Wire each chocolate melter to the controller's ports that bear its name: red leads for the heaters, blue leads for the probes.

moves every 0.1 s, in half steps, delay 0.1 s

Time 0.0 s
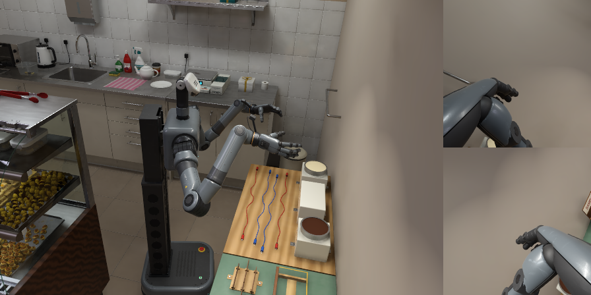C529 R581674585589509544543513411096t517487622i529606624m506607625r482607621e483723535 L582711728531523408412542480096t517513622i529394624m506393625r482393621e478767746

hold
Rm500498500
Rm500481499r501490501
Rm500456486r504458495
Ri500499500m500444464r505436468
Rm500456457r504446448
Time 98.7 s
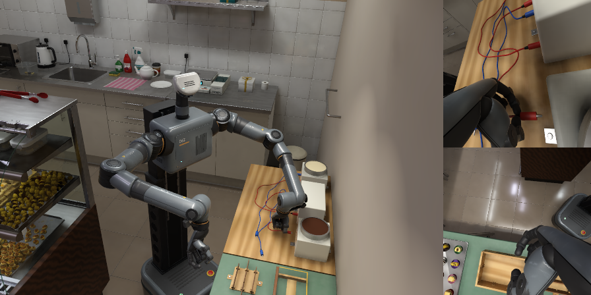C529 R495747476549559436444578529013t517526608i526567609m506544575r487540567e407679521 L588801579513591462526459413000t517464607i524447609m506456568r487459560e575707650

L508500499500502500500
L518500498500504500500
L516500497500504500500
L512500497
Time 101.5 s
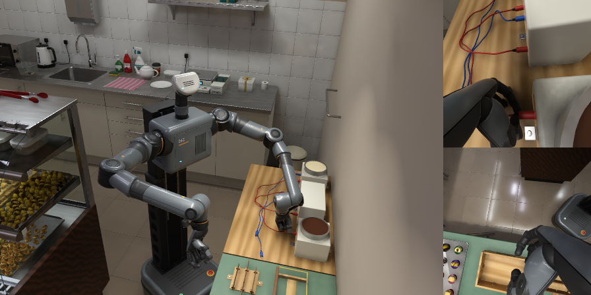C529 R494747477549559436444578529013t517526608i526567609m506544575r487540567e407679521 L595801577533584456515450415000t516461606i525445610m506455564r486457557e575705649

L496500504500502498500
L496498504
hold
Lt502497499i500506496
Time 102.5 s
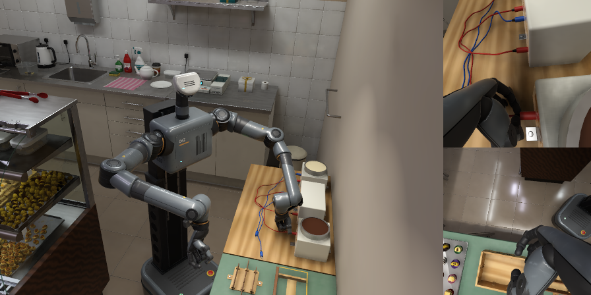C529 R495747476549559436444578529013t517526608i526567609m506544575r487540567e407679521 L595801578533583456514450415000t517465607i525443609m506456568r487458560e575705649

L502494500t500508501i501492500m500500505r500501505
L498488502t500503500r500500503
L488476503
L478464504500504500500m500500501
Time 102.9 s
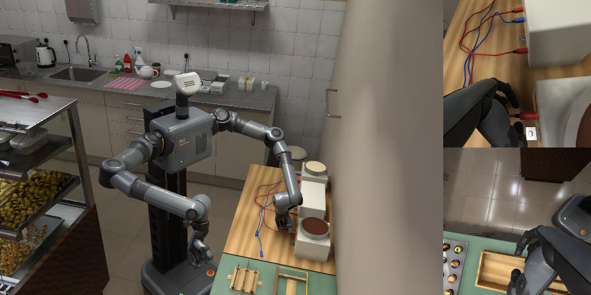C529 R495747476549559436444578529013t517526608i526567609m506544575r487540567e407679521 L595800578533583456514450415013t517474608i526433609m506456574r487460566e576704650

L468460499504514496500
L459462492510526495500
L459470484515538493500
L460482480517544491500
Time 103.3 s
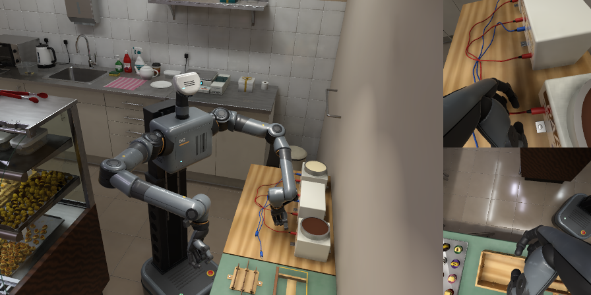C529 R495747477549559436444578529013t517526608i526567609m506544575r487540567e407679521 L587791577529585455500454411013t517474608i526433609m506456575r487460567e577698649

L464490479515544491500
L466494479515546491500
L468498479517546491500
L468502477517546491500
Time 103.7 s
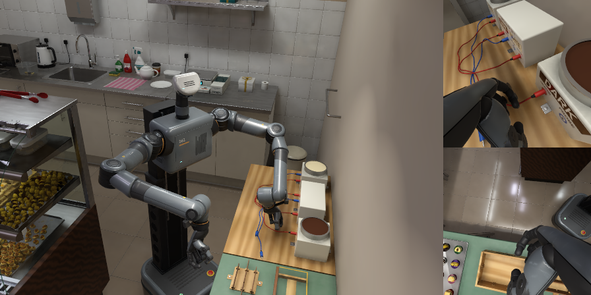C529 R495747476549559436444578529013t517526608i526567609m506544575r487540567e407679521 L580789573521588457470464412013t517474608i526433609m506456575r487460567e576696644

L468506475515544491500
L466510475515544491500
L464516475517546491500
L464520475515544491500
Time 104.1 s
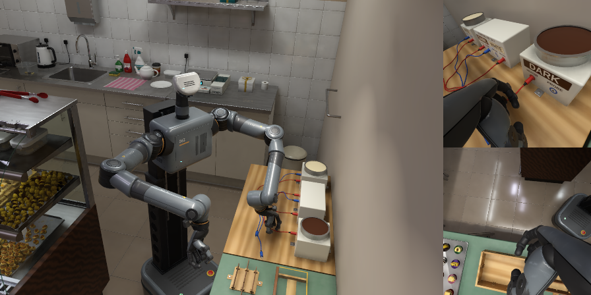C529 R495747476549559436444578529013t517526608i526567609m506544575r487540567e407679521 L571791567511592463435479427013t517474608i526433609m506456575r487460567e572696634

L464526473515544491500
L462530473515544491500
L466530475513538493500
L474526480511532493500
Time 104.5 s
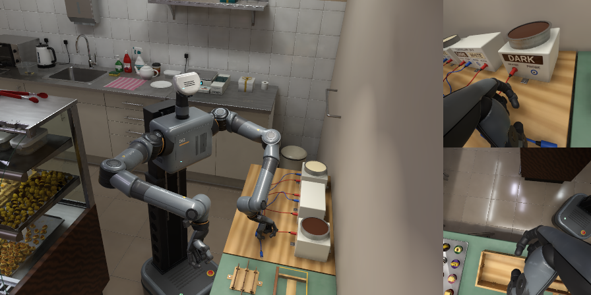C529 R495747476549559436444578529013t517526608i526567609m506544575r487540567e407679521 L564796562506595471416489448013t517474608i526433609m506456575r487460567e568698628

L481520486508524495500
L487514491504514498500
L494508497502506500500
L498502500500502500500
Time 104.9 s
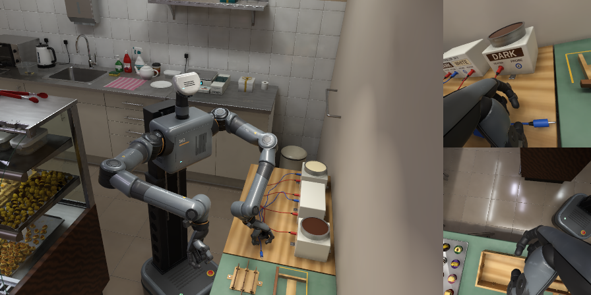C529 R495747476549559436444578529013t517526608i526567609m506544575r487540567e407679521 L559801559505597476407495464013t517474608i526433609m506456575r487460567e564700623

hold
hold
L500508496500502500500
L503518490500504500500t500497500i500502500
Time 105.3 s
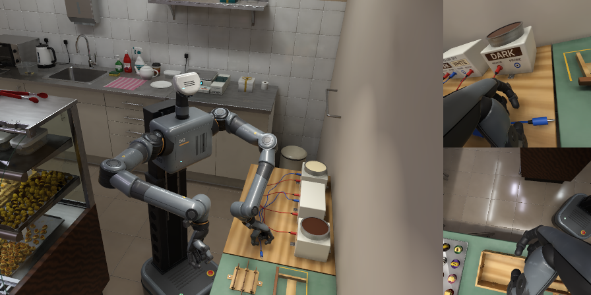C529 R495747476549559436444578529013t517526608i526567609m506544575r487540567e407679521 L559802558504597476406496465013t517474608i526433609m506456575r487460567e564700623

L503526488500506500500t500495500i499505500
L503528490
L501528494500502500500i499505500
L500524496i499504500
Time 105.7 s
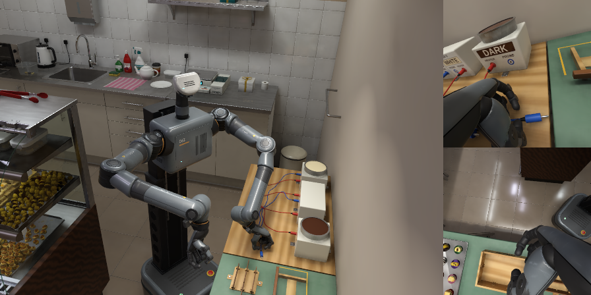C529 R495747476549559436444578529013t517526608i526567609m506544575r487540567e407679521 L560808556504597476405496468006t517470608i525438609m506456575r487460567e562705621

L500516496t500499500
L500510498t500498500
L502506498t500498500
L500506496t500501500i500501500
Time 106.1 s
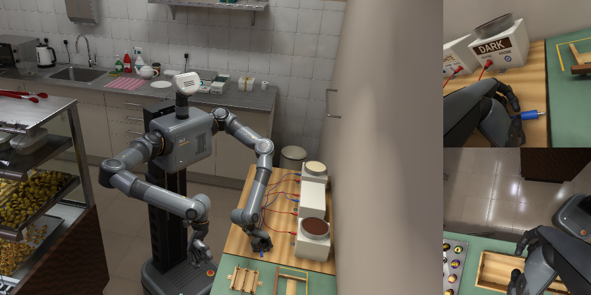C529 R494747477549559435444578529013t517526608i526567609m506544575r487540567e407679521 L559810555504597476405496468003t517468607i525441609m506456575r487460567e561706620

L501506494t501499500i500503499m500500499r500500498
L501506494t501497499i500505498m500500497r500500497
Lt501496499i500505498
L500504498m500500497r500500497
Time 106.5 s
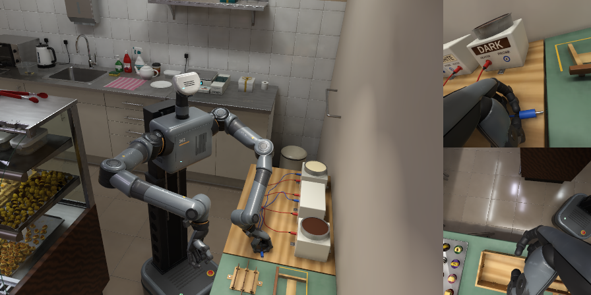C529 R495747477549559436444578529013t517526608i526567609m506544575r487540567e407679521 L560810555504597476405496468000t518466606i525445607m506456573r487460565e560706620

Lt500499501i500501501m500500497r500500497
Lt500498500i500502500m500500497
Li500503499m500500497r500500497
Lt501497500m500500497r500500497
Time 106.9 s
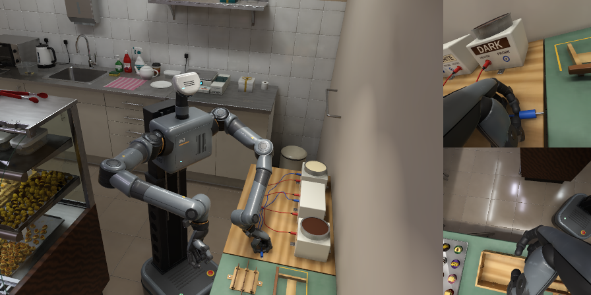C529 R494747477549559436444578529013t517526608i526567609m506544575r487540567e407679521 L560810554504597476405496468000t518465606i525446607m506456569r487460561e560707620

Lt501496500i500504499m500500497
Lm500500497r500499497
Lm500500497
Lt501496499i500504498
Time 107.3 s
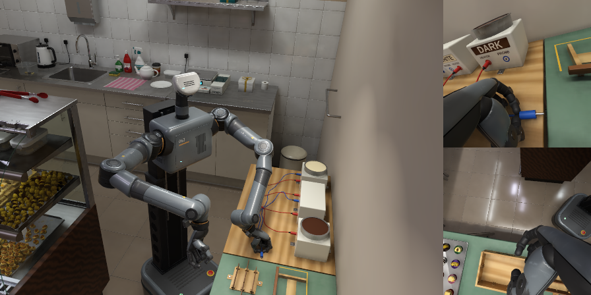C529 R494747477549559436444578529013t517526608i526567609m506544575r487540567e407679521 L559810554504597476405496468000t518464606i525447607m506456566r487459558e560707620

L500500500m500499498r500499499
L500492500500498500500
L502478502498492502500
L503462506498486504500t500498500i500502500r500499500
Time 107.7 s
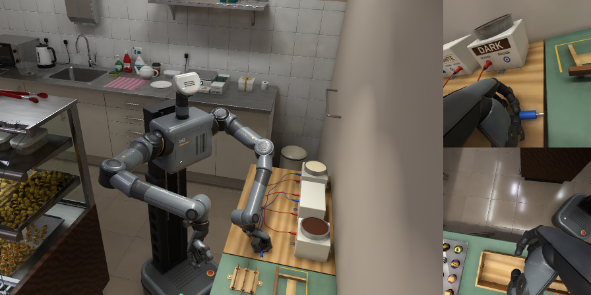C529 R495747476549559436444578529013t517526608i526567609m506544575r487540567e407679521 L560808554504597475406495466000t518464606i525447608m506455563r487458557e561705620

L505460508495476508500t500499500m500500502r500500501
L505466510495466510500m500501503r500500502
L507472513493460511500t501498499
L507480513493458513500m500500502r500501502
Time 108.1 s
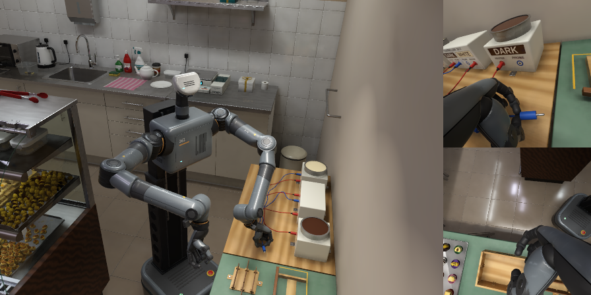C529 R495747476549559436444578529013t517526608i526567609m506544575r487540567e407679521 L561800557504596472418487445000t517465607i525447609m506456566r487458558e564702623

L509484513493456513500
L507486513493456513500
L507488515493456513500
L507490515493456513500
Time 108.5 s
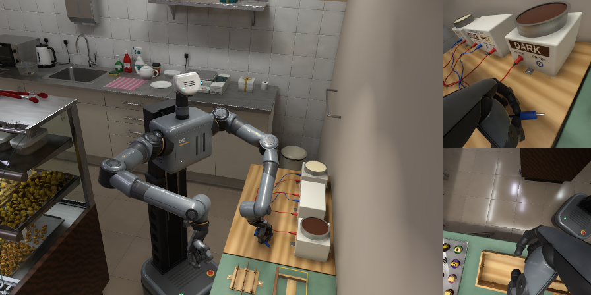C529 R495747476549559436444578529013t517526608i526567609m506544575r487540567e407679521 L562797559504595468442476422000t517465607i525447609m506455567r487459559e566703627

L509492515493456513500
L509496515493456513500
L509498515491456513500
L509500515491456513500
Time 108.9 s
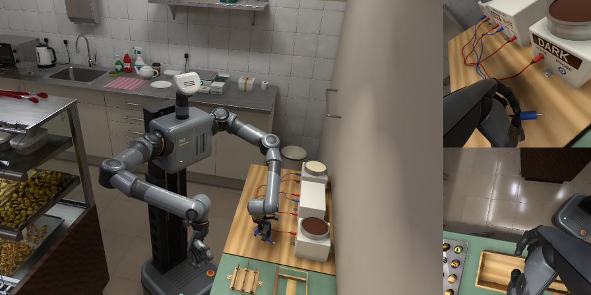C529 R495747476549559436444578529013t517526608i526567609m506544575r487540567e407679521 L564796562507593464474467409000t517465607i525447609m506455567r487459559e569705632

L509502513493456513500
L509504515493456513500
L509504515493460511500
L507504513495466510500
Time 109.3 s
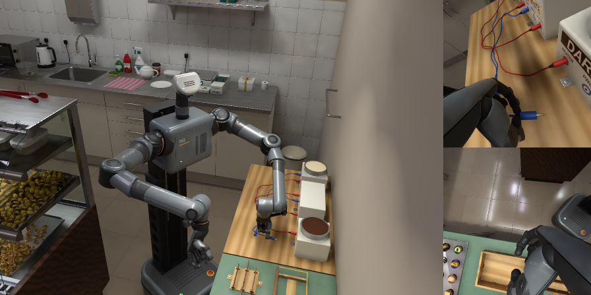C529 R495747476549559436444578529013t517526608i526567609m506544575r487540567e407679521 L566796565510592462505461408000t517465607i525447609m506455567r487459559e570708636

L505504508495474508500
L505504507495482506500
L502502502498490504500
hold
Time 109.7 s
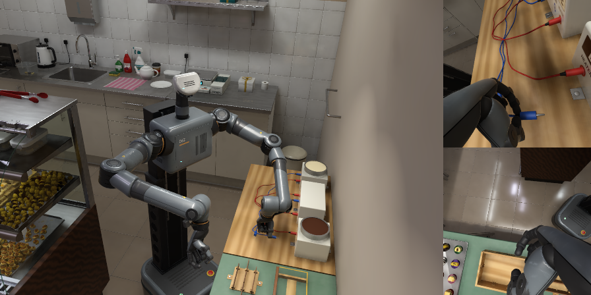C529 R495747476549559436444578529013t517526608i526567609m506544575r487540567e407679521 L567797567512591461523459412000t517465607i525447609m506455567r487459559e571709640

L500500500
L500500500500500500500
hold
L506502499500500498500
L520506496500500496500
L533510491498500496500
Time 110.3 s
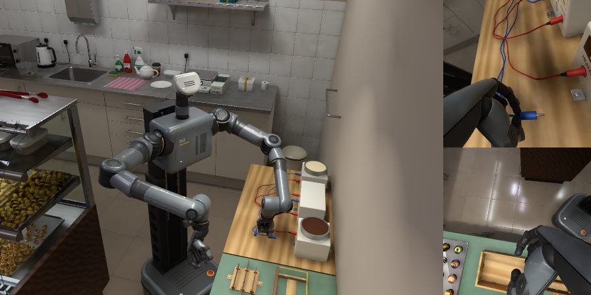C529 R495747476549559436444578529013t517526608i526567609m506544575r487540567e407679521 L568798566513591461524459412000t517465607i525447609m506455567r487459559e571710639

L543514488499500494500
L545514490499500494500
L541510490498500496500
L533506493498500496500
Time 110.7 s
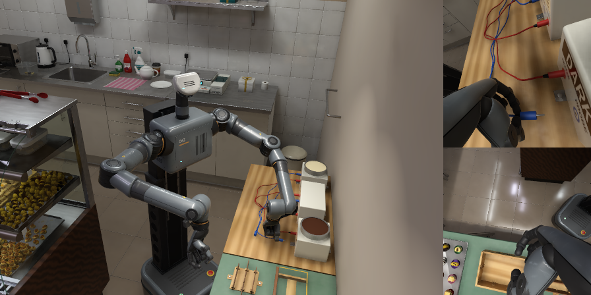C529 R495747476549559436444578529013t517526608i526567609m506544575r487540567e407679521 L577800564516590460522457412000t517465607i525447609m506455567r487459559e570711638

L527502494
L516500495
hold
L500500500
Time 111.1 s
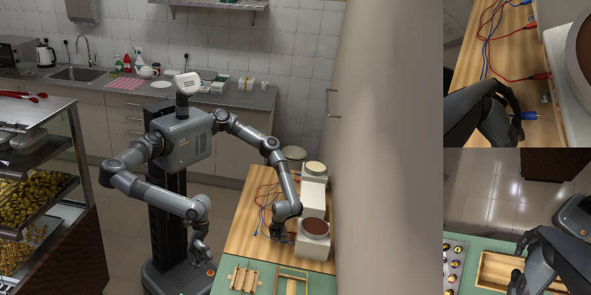C529 R495747476549559436444578529013t517526608i526567609m506544575r487540567e407679521 L583801563518590460522457413000t517465607i525447609m506455567r487459559e569711636

hold
hold
L510500497500498500500
L518500496500496498500
L516500495
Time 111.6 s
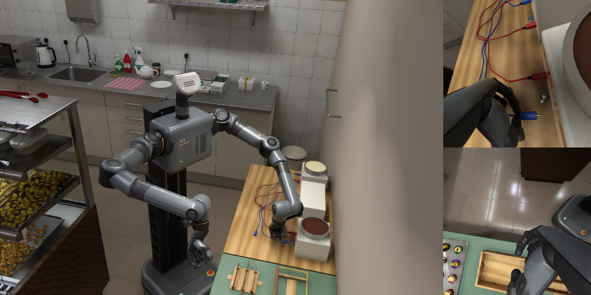C529 R495747476549559436444578529013t517526608i526567609m506544575r487540567e407679521 L584801562518590460522456413000t517465607i525447609m506455567r487459559e568711635

L512500497
L510500497
L510498497
L510498497500498502500
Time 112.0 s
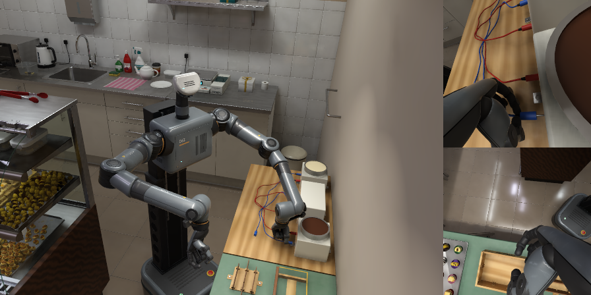C529 R495747476549559436444578529013t517526608i526567609m506544575r487540567e407679521 L587802562519590460523456413000t517465607i525447609m506455567r487459559e568712634

L510500497
L512500495500498500500i500503499
L516500495t501497499i500504498
Lt501496500m500500499r500499499
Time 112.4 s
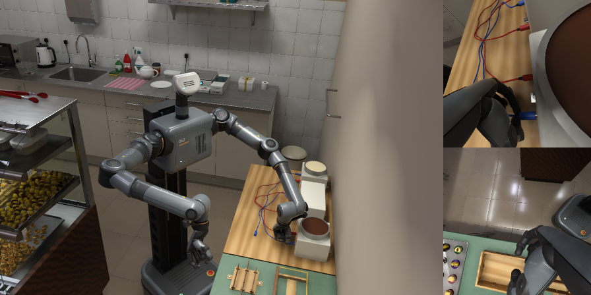C529 R494747476549559436444578529013t517526608i526567609m506544575r487540567e407679521 L588801561519590460524457413000t517464606i525446609m506455567r487459559e567712633

Lt502496499i500505497m500500498r500499498
Lt502496499i500506497
Lt502495498i500507496m500500498r500499498
hold
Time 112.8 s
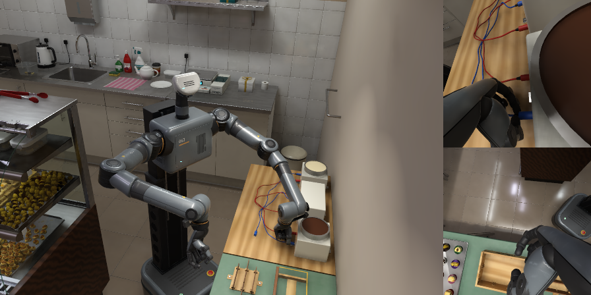C529 R494747477549559436444578529013t517526608i526567609m506544575r487540567e407679521 L589801560519590460524457413000t516463606i525446609m506455565r487458558e567712632

L512500499499500494500
L516500497497500488500m500500499
L520500496495498484500
L522500496496498482500
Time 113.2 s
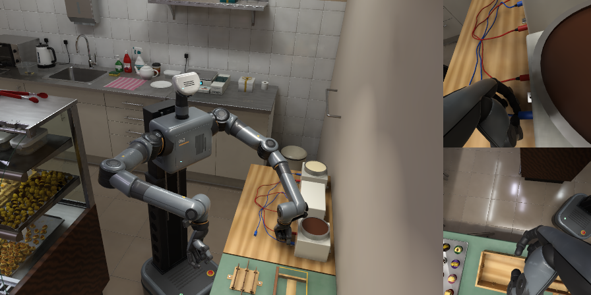C529 R494747477549559436444578529013t517526608i526567609m506544575r487540567e407679521 L590801560522589460522455414000t516462606i525446609m506455564r486457557e567712632

L526500496495500484500
L531500495495500486500
hold
hold
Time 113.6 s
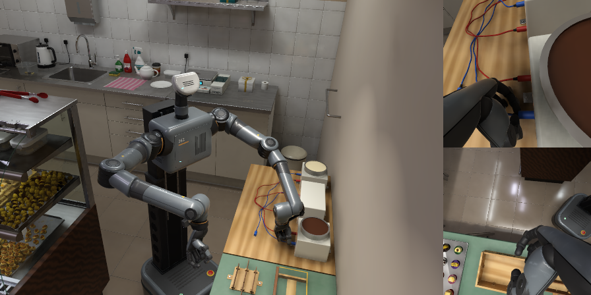C529 R494747477549559436445578529013t517526608i526567609m506544575r487540567e407679521 L591801560532584457518450415000t516461605i525444609m506455563r486457557e568711633

hold
L514500499500502498500
L508500501500502496500
L502500504
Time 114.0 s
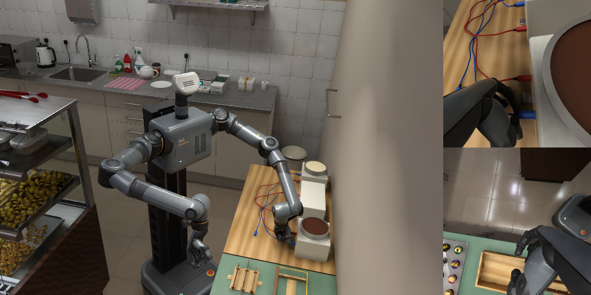C529 R494747477549559436444578529013t517526608i526567609m506544575r487540567e407679521 L591801560534583457516449415000t516461606i525444610m506455563r486457557e568710633

L495500506500502498500
L496500504
Lt501496499
Lt501498500i500505498
Lt501499500i500504498m500500502r500501501
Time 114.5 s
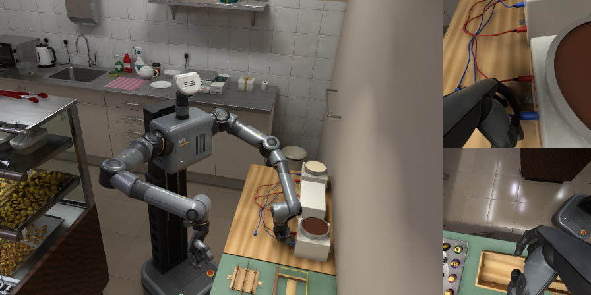C529 R495747476549559436444578529013t517526608i526567609m506544575r487540567e407679521 L591801560534583456515449415000t517463607i525446610m506455563r486457557e569710634

Lr500501502
L500500500t501501500i500500498m500501504r500501503
L502500500t500506502i501493499m500501507r500502506
Lt500509501i501488499m500501508r500502507
Lt500510502i501488500m500500506r500501507
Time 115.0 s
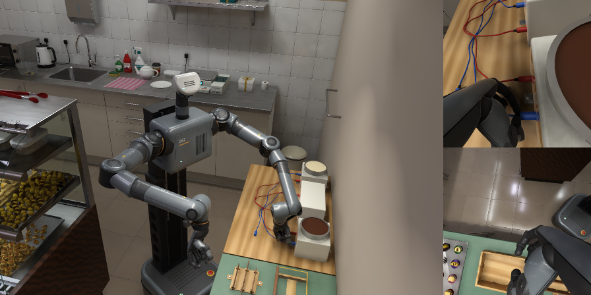C529 R495747476549559436444578529013t517526608i526567609m506544575r487540567e407679521 L591801560534583456515449415000t517466608i525443609m506457569r487459561e569710634

L500496500t500506500i501493500m500499504
L498488500t500503499
L488474503
L477462508502504500500
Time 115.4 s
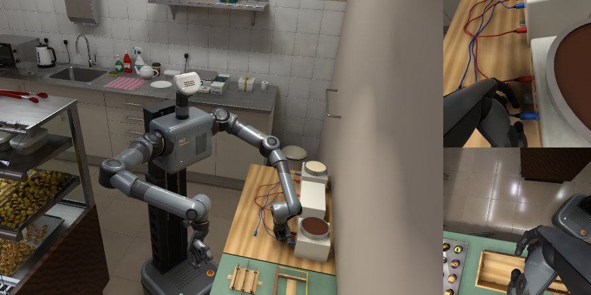C529 R495747476549559436444578529013t517526608i526567609m506544575r487540567e407679521 L591800560534583456515449415013t517474608i526433609m506456574r487460567e569709634

L468458517504518496500
L464462525508532495500
L465472529513540493500
L467484531513546491500
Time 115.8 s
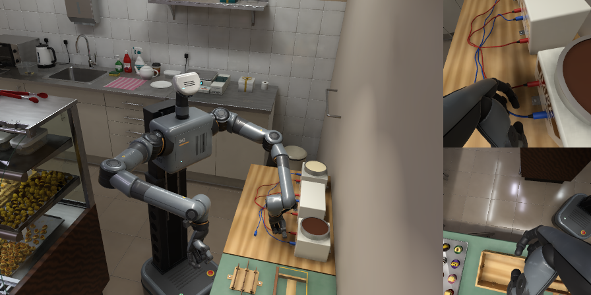C529 R495747476549559436444578529013t517526608i526567609m506544575r487540567e407679521 L584792564530584455503452412013t517474607i526433609m506456575r487460567e573703639

L471490532513548489500
L473494532515550489500
L475496532515550489500
L475498530513548491500
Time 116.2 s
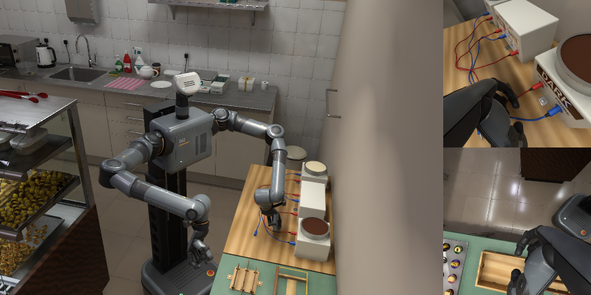C529 R495747476549559436444578529013t517526608i526567609m506544575r487540567e407679521 L577789572518587455462464415013t517474607i526433609m506456575r487460567e576696644

L475502530513548491500
L473506532513550489500
L473510532515550489500
L473512532515548491500
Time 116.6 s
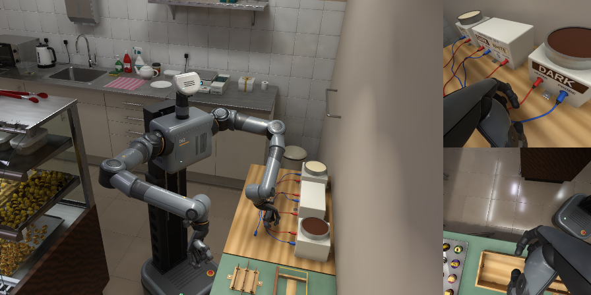C529 R495747476549559436444578529013t517526608i526567609m506544575r487540567e407679521 L570790579508591458430475433013t517474607i526433609m506456575r487460567e577692647

L473516532513546491500
L469522533513548489500
L469526533513548489500e499494494
L469528531513548491500e499496494
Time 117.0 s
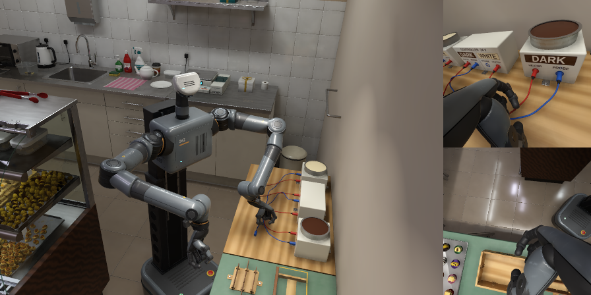C529 R495747476549559436444578529013t517526608i526567609m506544575r487540567e407679521 L565794585502594465411486457013t517474607i526433609m506456575r487460567e577691648

L473528528511542493500e498502496
L478524524509534493500e499500492
L484518519507524495500e497500490
L489512511504516496500e498504496
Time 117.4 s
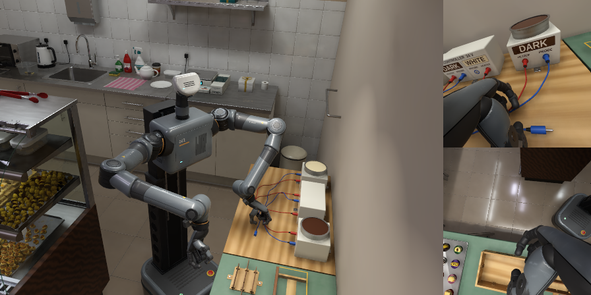C529 R495747476549559436444578529013t517526608i526567609m506544575r487540567e407679521 L558800592498596474401494489013t517474607i526433609m506456575r487460567e577690646

L495506506
L498502502502502500500
hold
L500500500
